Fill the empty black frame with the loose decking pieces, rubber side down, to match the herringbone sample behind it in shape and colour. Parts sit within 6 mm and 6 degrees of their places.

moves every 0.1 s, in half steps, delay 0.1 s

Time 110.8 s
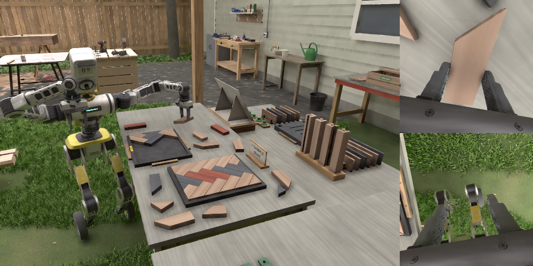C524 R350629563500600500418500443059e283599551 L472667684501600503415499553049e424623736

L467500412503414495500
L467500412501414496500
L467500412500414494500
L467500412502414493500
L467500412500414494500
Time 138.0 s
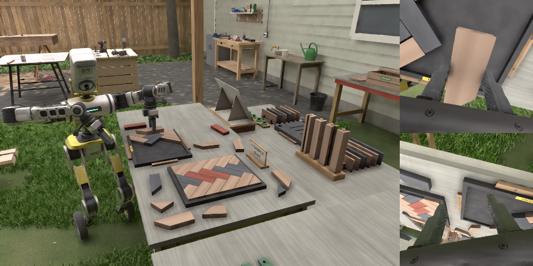C524 R385648558553585501436539566059e284607548 L433649600500600500542500409048e444611670

R449476502470446527500
R447476504474446526500
R448474508478446525500
R448474508482446524500
R450474508486448523500
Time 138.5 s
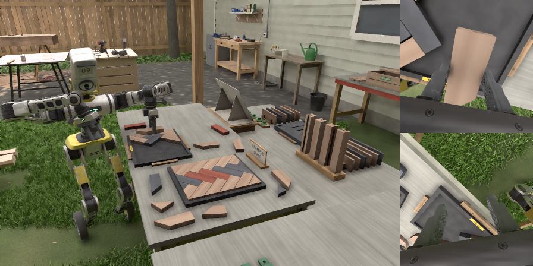C524 R370641559530595500406530514059e283602549 L433649600500600500542500409048e444611670

R454474506489450522500
R457474508491454521500
R458476507493458519500
R462476506496460516500
R466480505498464515500e498488507
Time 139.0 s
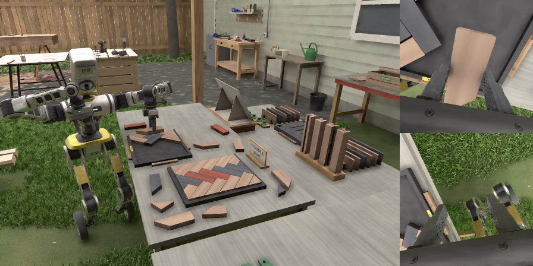C524 R358634561512599500406511468059e283600551 L433649600500600500542500409048e444611670

R471482506497470513500
R474484505499474511500
R480488503498480509500
R486490502500486506500
R490494503499490504500
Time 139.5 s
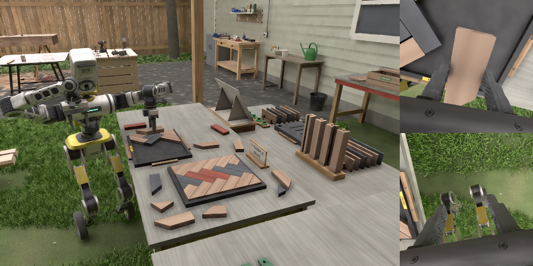C524 R351630563501600500416501446059e283598552 L433649600500600500542500409048e444611670

R494498502501494502500
hold
hold
L491508505502512499500
L478518512504526499500
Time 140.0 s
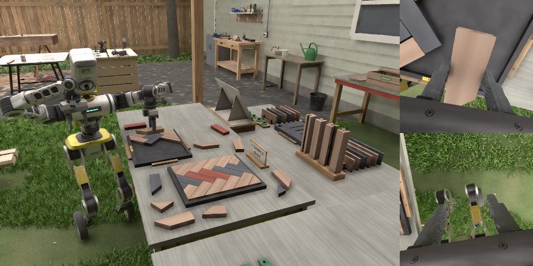C524 R350629563500600501418500442059e283598552 L433650601500600500541500409048e444611670

L460532519506544498500
L447542527510558497500
L442550531512564499500
L442552531511566501500
L447550527511560503500e501512489
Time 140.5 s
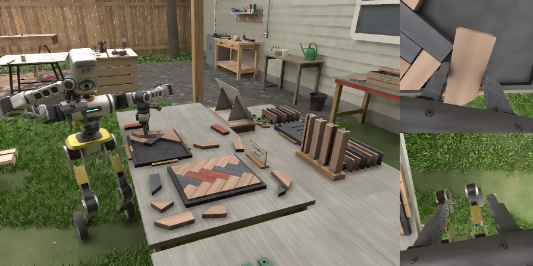C524 R350629563500600501418500442059e283598552 L420661607504600507493508401048e446615669

L454546523511550503500e500508485
L467534515507536502500
L480522510504522501500
R500500500 L491510505
hold
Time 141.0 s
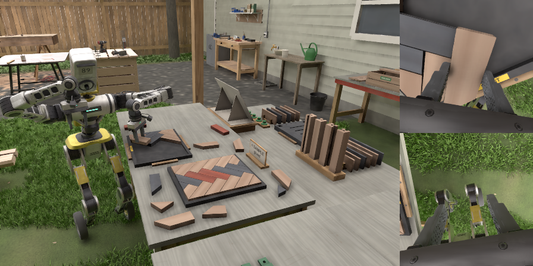C524 R350629563500600501418500442059e282598552 L411670612506599513457514411048e446617666

L500500500500500500500
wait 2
L500502500
L500508500
L498522501
L499534502
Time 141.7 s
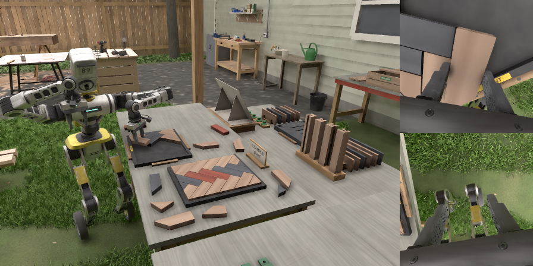C524 R350629563500600501418500442059e282598552 L411672612506599513457514411048e446618666

L498530507
L497522511
L498510507
L499502502
hold
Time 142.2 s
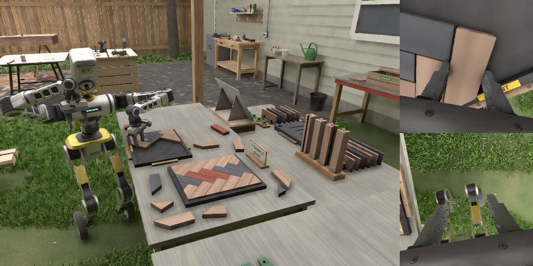C524 R350629563500600501418500442059e282598552 L410678614506599513458514411048e446621667

hold
L500500500500500500510
L500500500500500500509
hold
hold
L500492500
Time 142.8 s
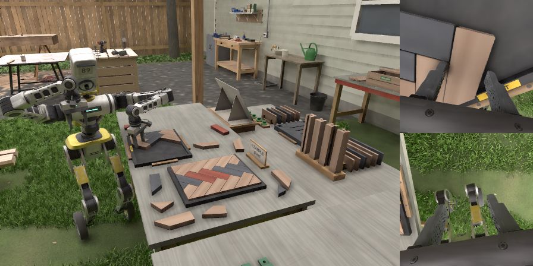C524 R350629563500600501418500442059e282598552 L410678614506599513458514411057e446621667

L500478500
L499474498498494501508
L498484494494484502500
L496494493488472503500
L493496491485462504500
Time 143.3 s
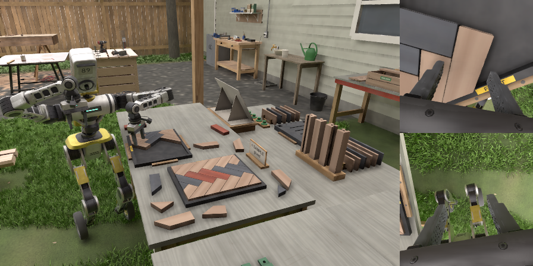C524 R350629563500600501418500442059e282598552 L410674613504599510465511407065e447619669

L495498491485464504500
L498500492488474503500
L499500496495484504500
hold
hold
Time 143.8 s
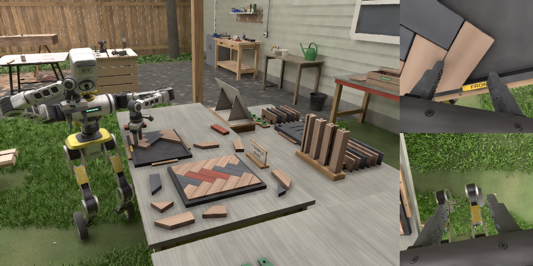C524 R350629563500600501418500442059e282598552 L409674611499600500489500401065e447620672

B499500501
B494500508
B483500521
B471499537
R499498504 B461498550
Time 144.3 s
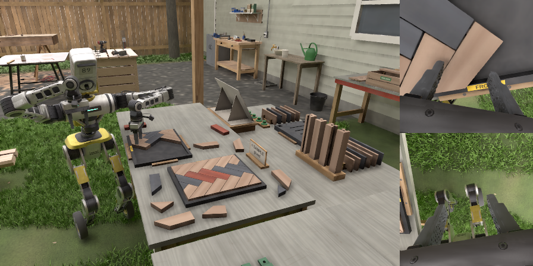C524 R351629568500600501421500439059e285598555 L408674619499600501494501400065e442620686

R501498502 L499500502 B453497560
B448497566
B445497570
R501500502 B446497569
L500500500 B450497565
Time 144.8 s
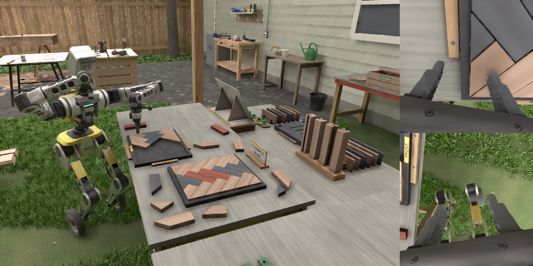C524 R354629599500600501438500421059e294598570 L397674662499600500518500402065e412620736

B456497557
B464498546
R499500496 B474499533
L501500498 B486500519
hold
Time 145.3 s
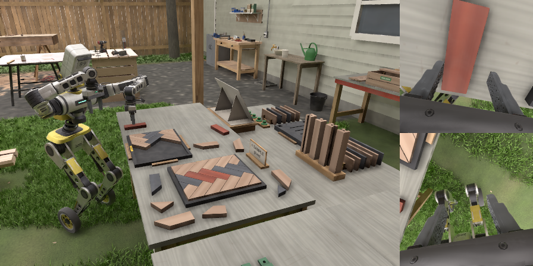C524 R351629621500600500453500412059e297598581 L382674691499600500535500406065e388620763

R501502498
L501500498
hold
hold
hold
